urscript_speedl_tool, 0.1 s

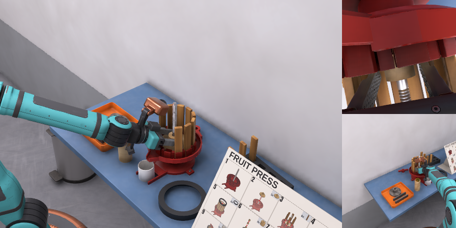R 6 1052 1317, 82 43 39, -43 0 90, 57. Camera 1165, 0 59 81, 100 0 0

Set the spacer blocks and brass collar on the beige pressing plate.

speedl(in_tool([-0.001, 0.001, -0.118, 0.00, 0.00, 0.00]), a=5)
rq_move(122)
